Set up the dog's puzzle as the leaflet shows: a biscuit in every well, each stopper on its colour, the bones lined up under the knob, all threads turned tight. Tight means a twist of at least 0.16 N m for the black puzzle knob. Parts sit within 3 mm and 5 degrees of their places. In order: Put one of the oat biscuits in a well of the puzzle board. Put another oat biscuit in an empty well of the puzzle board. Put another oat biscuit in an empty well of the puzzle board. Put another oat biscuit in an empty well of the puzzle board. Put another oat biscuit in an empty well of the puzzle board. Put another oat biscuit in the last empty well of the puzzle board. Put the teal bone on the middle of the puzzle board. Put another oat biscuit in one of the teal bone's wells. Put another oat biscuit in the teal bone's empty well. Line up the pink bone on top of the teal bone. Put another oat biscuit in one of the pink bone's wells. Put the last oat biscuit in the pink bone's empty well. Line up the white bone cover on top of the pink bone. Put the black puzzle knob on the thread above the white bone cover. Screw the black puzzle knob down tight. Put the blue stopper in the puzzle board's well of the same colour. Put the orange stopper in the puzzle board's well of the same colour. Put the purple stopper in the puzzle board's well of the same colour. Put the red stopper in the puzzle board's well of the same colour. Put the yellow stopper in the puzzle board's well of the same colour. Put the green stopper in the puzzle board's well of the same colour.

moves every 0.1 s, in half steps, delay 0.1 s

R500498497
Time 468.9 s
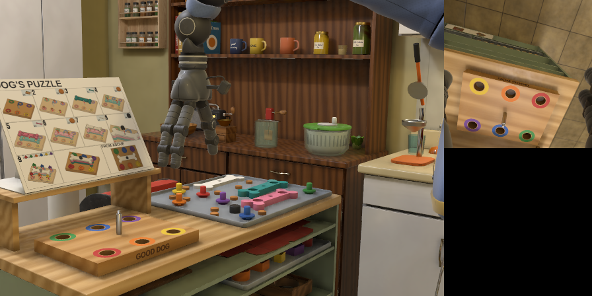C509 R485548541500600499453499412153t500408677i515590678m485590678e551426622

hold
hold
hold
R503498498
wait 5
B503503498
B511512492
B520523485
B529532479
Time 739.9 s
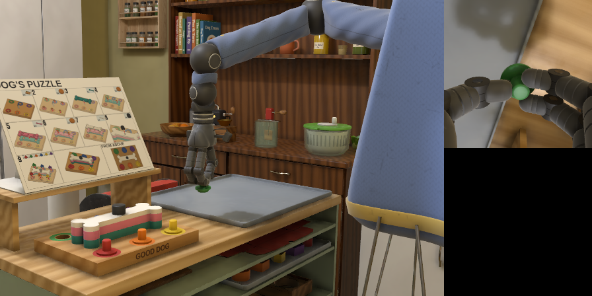C509 R483587636501600500461500408007t500483658i515513660m485512660e567461684

R418488424
R419490423e416506442
R419488423e420500438
R418488424e423500435
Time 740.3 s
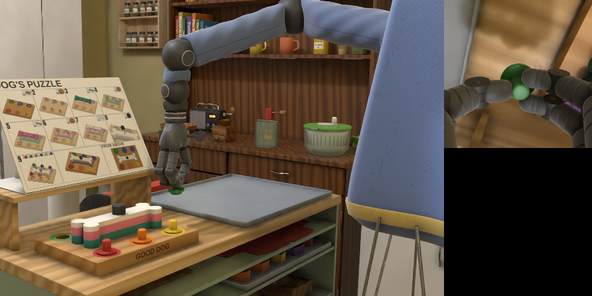C509 R463585618501600500461500408007t500483658i515513660m485512660e548461671

R418488424e423508433
R418488424e425486420
R418490424e426474410
R419488423e430486411
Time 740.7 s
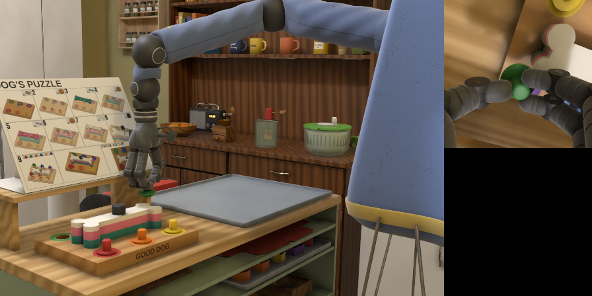C509 R445583602501600500461500408007t500483658i515513660m485512660e532458653

R418488421e435506415
R418490424e437514413
R418492424e439514406
R418498424t500505498i500493496m500494497
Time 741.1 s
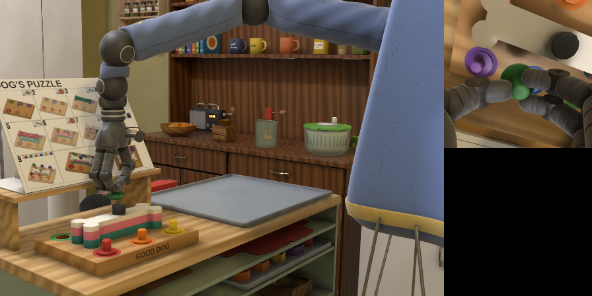C509 R426582586501600500461500408007t500483658i515513660m485512660e517459633

R422506425
R429518432500498503500
R440530444
R455546458
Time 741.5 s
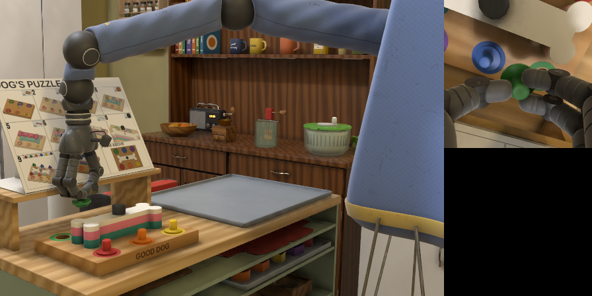C509 R411586572501600499462500408007t500483658i515513660m485512660e507466613

R467556470
R483554483
R496544493e490532482
R500524500
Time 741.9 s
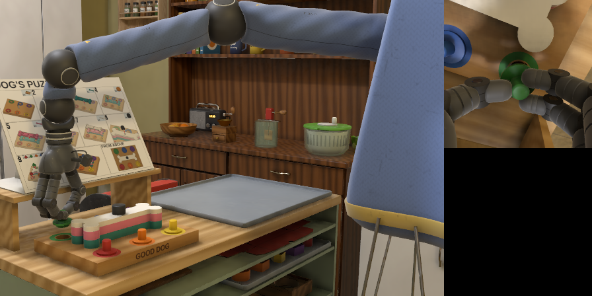C509 R406597567501600500462500408007t500483658i515513660m485512660e503475605

hold
hold
R503496500501500501500
hold
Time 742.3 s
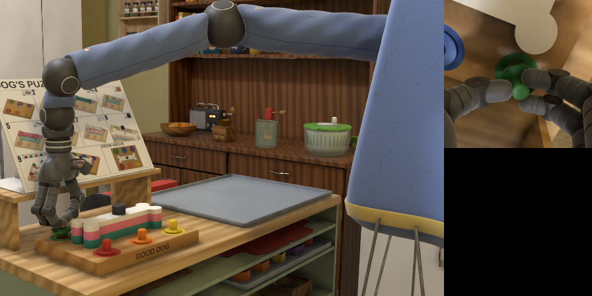C509 R406598567500600500462500408007t500483658i515513660m485512660e503475605

R503500500499500501500
R504508501494500506500
R507514504489500509500
R507518504
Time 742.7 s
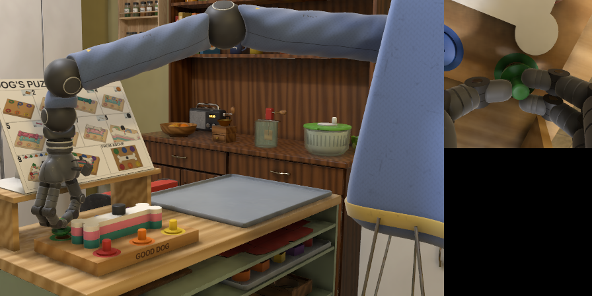C509 R406600567498600498462497408007t500483658i515513660m485512660e505476611

R504516501
hold
R500502497
hold
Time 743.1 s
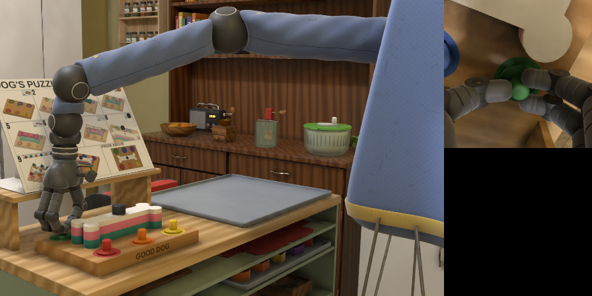C509 R406602568496600495462494408007t500483658i515513660m485512660e505478613

hold
Rt500504498i500495497m500496497
Rt500501499i500498499m500499499
R503496497t500499500i500501500m500501500
Rt500498500i500502500m500502500
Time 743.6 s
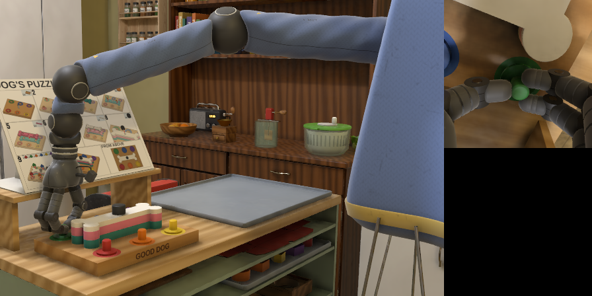C509 R406602568496600495462494408009t500482658i515513660m485513660e505478613

R501498499t500497500i500503500m500503500
Rt500496500i500504500m500504500
Rt500490501i500512500m500513500
Rt500493500i500510500m500511500
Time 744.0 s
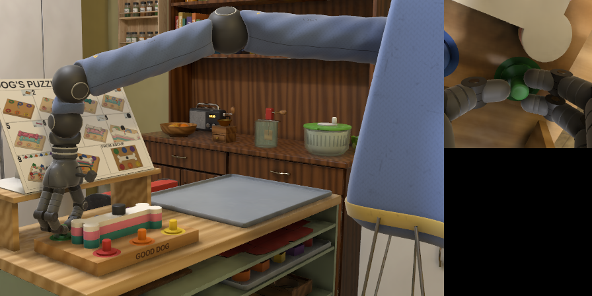C509 R406603568496600495462494408019t500477658i515519660m485518660e505478613

Rt500496500m500508500
hold
R503496500
hold
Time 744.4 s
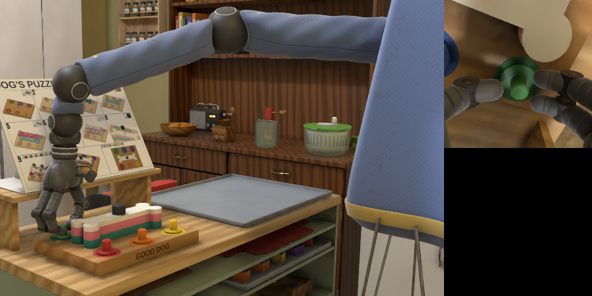C509 R406602568496600495462494408031t500473658i515526660m485526660e505478613

hold
hold
R504476499
R506452500
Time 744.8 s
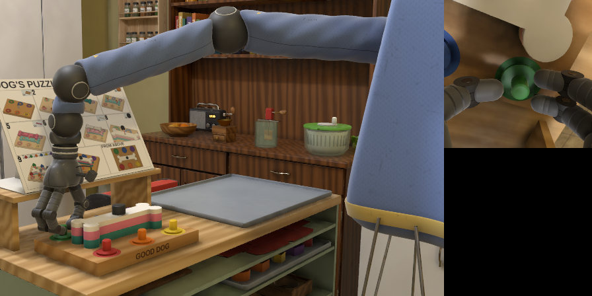C509 R406601568496600495462494408031t500473658i515526660m485526660e505477614

R513432510
R524426521t500496500i500504500m500504500
R538426538t500490503i500512505m500512505e527448547
R551438551501500499500t500487511i500515515m500515515
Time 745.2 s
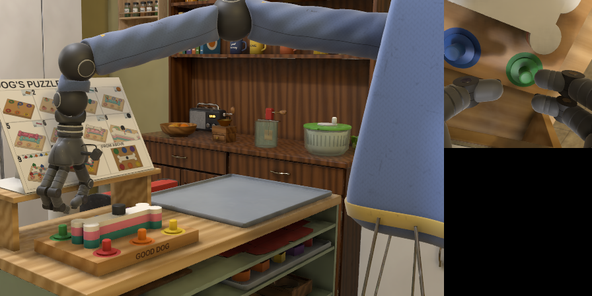C509 R412585574495600495462494408044t500467660i515533663m485533663e510466622

R563450562t500484516
R570462569501500496500
R574472573i500505504m500505504e551474576
R574476573t500495503i500504502e554472573
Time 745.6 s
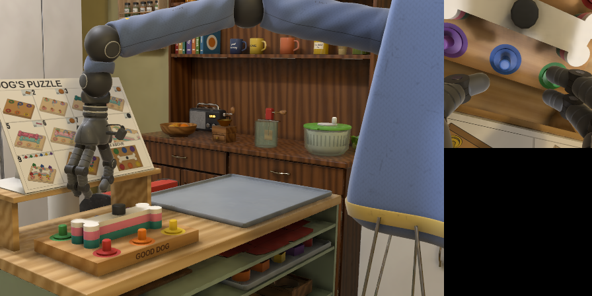C509 R425578587496600496462495408067t500453675i515543675m485543675e521458639

R574476573501500496500t500499501
R574476573t500501500
R574476573503500497500
R574478573503500497500t500501499e561480560
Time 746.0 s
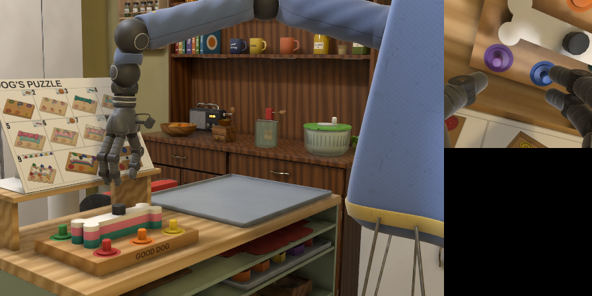C509 R443573605497600498462497408070t500453676i515546677m485546676e535452655

R572478572e563478556
R572476572501500496500
R573478572501500496500
R571478570503500497500
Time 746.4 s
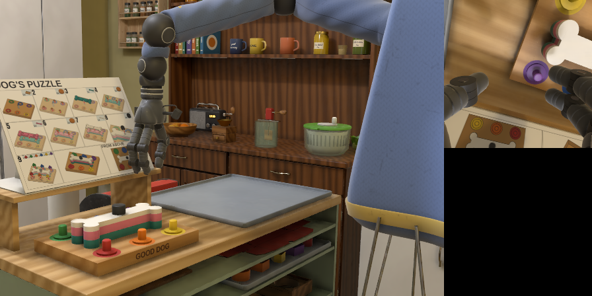C509 R458568622498600499462498408070t500453675i515546677m485546676e550448668

R570478569503500497500e565484545
R565482562e561484538
R548496545
R530512527
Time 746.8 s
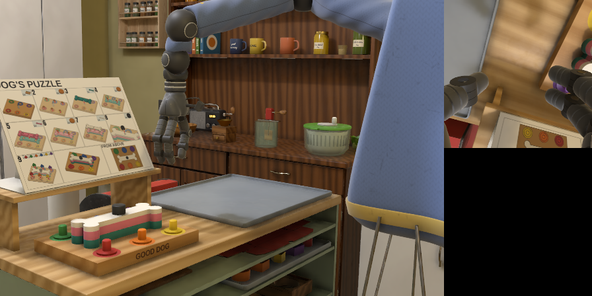C509 R470566633499600500462499408070t500453675i515546677m485546676e564445677

R511512508
hold
R500498497501500499500
hold
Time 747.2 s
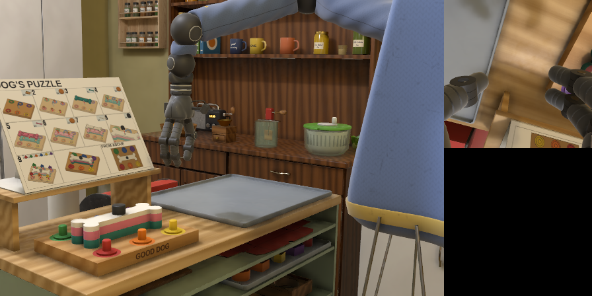C509 R471568635500600500462500408070t500453675i515546677m485546676e565446678

hold
hold
hold
hold
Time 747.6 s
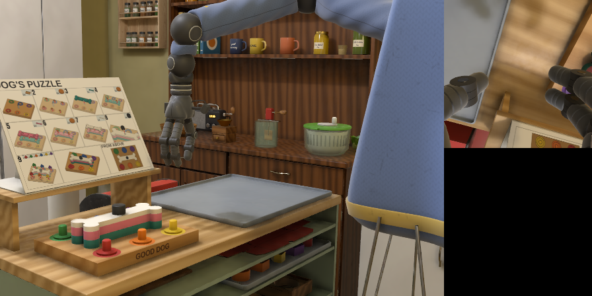C509 R471568635500600500462500408070t500453675i515546677m485546676e565446678

hold
hold
hold
hold
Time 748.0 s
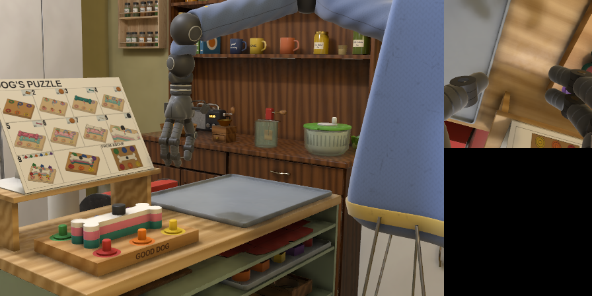C509 R471568635500600500462500408070t500453675i515546677m485546676e565446678

hold
hold
hold
hold
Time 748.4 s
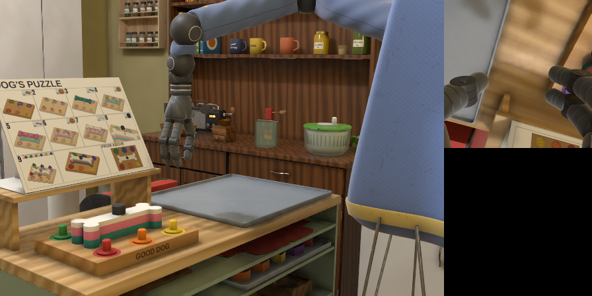C509 R471568635500600500462500408070t500453675i515546677m485546676e565446678

done
